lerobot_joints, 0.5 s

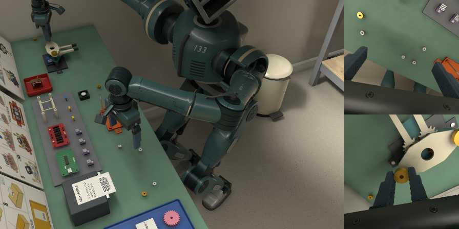R joints -26 103 30 77 -80 96 -149, 396 -580 925, 1 0 -100, 61 79 0, 23. L joints 109 28 -89 79 -75 103 -127, 508 134 991, 0 0 -100, 0 -100 0, 110. Torso joints 260. Base. Camera 899 772 1839, -47 -51 -72, -75 66 2
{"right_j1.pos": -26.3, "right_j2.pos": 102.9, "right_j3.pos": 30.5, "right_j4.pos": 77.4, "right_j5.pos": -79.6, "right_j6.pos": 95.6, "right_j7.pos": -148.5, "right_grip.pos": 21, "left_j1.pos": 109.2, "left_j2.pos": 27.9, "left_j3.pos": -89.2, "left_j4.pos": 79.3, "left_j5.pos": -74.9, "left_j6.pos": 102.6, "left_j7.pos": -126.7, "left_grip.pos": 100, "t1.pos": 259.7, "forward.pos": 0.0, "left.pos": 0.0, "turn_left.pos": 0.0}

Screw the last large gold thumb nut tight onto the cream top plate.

{"right_j1.pos": -27.1, "right_j2.pos": 102.3, "right_j3.pos": 29.9, "right_j4.pos": 78.0, "right_j5.pos": -79.8, "right_j6.pos": 94.1, "right_j7.pos": -148.3, "right_grip.pos": 11, "left_j1.pos": 109.2, "left_j2.pos": 27.9, "left_j3.pos": -89.2, "left_j4.pos": 79.4, "left_j5.pos": -74.9, "left_j6.pos": 102.6, "left_j7.pos": -126.7, "left_grip.pos": 100, "t1.pos": 259.7, "forward.pos": 0.0, "left.pos": 0.0, "turn_left.pos": 0.0}
